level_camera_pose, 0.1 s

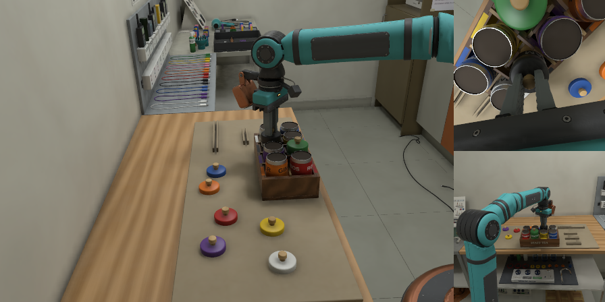R 98 483 1030, 0 100 0, -60 0 -80, 16. Camera 1466, -2 47 88, 100 5 0
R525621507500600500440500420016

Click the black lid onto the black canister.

R525622507500600500440500420034
